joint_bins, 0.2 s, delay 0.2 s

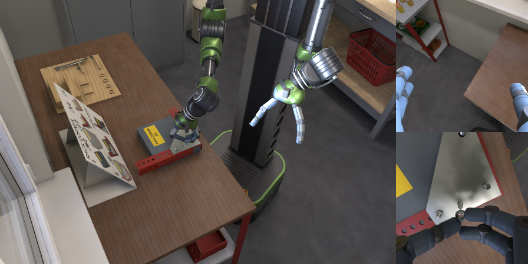R joints -34 14 72 -40 -80 -98, 516 -8 101, -2 -1 -100, -72 69 1, 0, tips 0 -10 129, 12 11 131, -12 3 128. L joints 28 3 134 49 -108 80, 511 338 412, 62 16 -77, 12 -99 -11, 126, tips 0 75 145, 12 -74 147, -12 -74 147. Torso joints 817. Base. Camera 1267 600 1229, -54 -39 -74, -63 78 4

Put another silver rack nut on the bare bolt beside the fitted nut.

126 125 125 121 135 137 0 128 128 128 128 128 128 128 128 128 128 128 128 128 128 128 255 128 128 128 128 128 128 128 128 128 128 128 128 128
